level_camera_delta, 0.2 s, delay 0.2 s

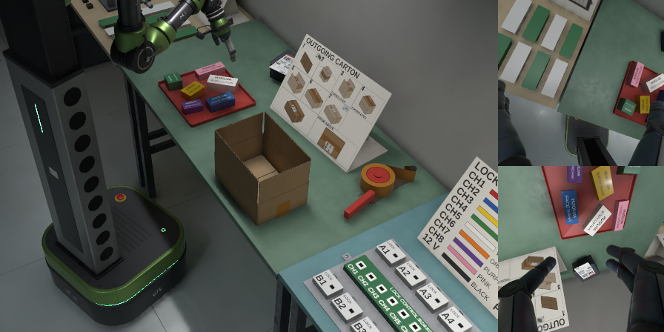R -62 1259 1897, 16 95 29, -49 -18 85, 75, tips 0 -47 146, 12 45 147, -12 45 147. L -416 1269 2221, 40 88 25, 73 -14 -67, 126, tips 0 103 127, 12 -102 129, -12 -103 129. Base. Camera 1513, 1 69 72, 100 -1 0

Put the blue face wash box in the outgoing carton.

R501500498500500500501t500500500i500500500m500500500 L502499499500500500500t500500500i500500500m500500500 B502509503
